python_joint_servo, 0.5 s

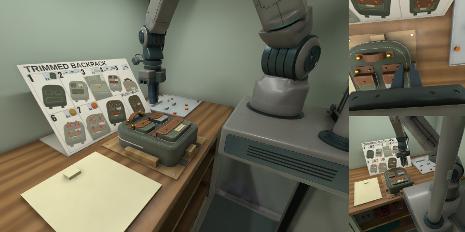R joints -59 39 -54 121 47 44 -27, 468 115 128, 0 0 -100, 2 -100 0, 11. Torso joints 554. Base. Camera 94 587 324, 46 -79 -40, -86 -52 3
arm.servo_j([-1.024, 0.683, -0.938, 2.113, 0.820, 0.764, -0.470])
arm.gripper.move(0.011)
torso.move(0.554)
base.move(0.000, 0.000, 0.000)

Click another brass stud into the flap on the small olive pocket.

arm.servo_j([-1.211, 0.734, -0.912, 2.040, 0.839, 0.793, -0.239])
arm.gripper.move(0.000)
